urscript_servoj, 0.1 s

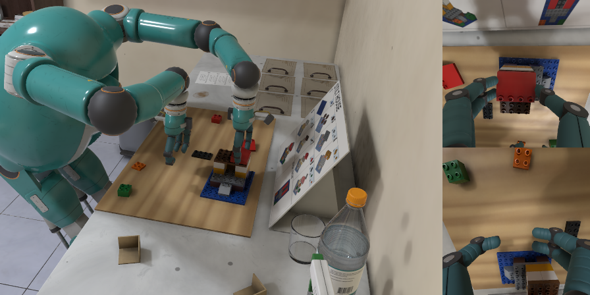R joints 110 57 -82 123 89 -81 2, 399 -88 81, 1 -1 -100, 2 100 -1, 46, tips 0 -32 130, 12 31 131, -12 31 130. L joints 116 25 -77 62 -89 88 -29, 576 -41 105, 1 1 -100, -2 -100 -1, 57, tips 0 37 145, 12 -37 146, -12 -37 146. Torso joints 384. Base. Camera 738 -1040 739, -18 83 -52, 97 24 4
servoj([1.9224, 0.9863, -1.4336, 2.1512, 1.5468, -1.4131, 0.0430]) # right
rq_move(162) # right
set_thumb([0.000, -0.032, 0.130]) # right
set_index([0.012, 0.031, 0.131]) # right
set_middle([-0.012, 0.031, 0.130]) # right
servoj([2.0222, 0.4367, -1.3493, 1.0848, -1.5511, 1.5373, -0.5114]) # left
rq_move(140) # left
set_thumb([0.000, 0.037, 0.145]) # left
set_index([0.012, -0.037, 0.146]) # left
set_middle([-0.012, -0.037, 0.146]) # left
set_torso([0.384])
set_base([0.000, 0.000, 0.0000])

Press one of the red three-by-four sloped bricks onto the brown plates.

servoj([1.9220, 0.9861, -1.4334, 2.1454, 1.5483, -1.4128, 0.0371]) # right
servoj([2.0068, 0.4236, -1.3592, 1.0624, -1.5575, 1.5264, -0.5245]) # left
rq_move(169) # left
set_thumb([0.000, 0.005, 0.134]) # left
set_index([0.012, -0.010, 0.139]) # left
set_middle([-0.012, -0.011, 0.140]) # left
set_base([0.000, 0.000, 0.0003])
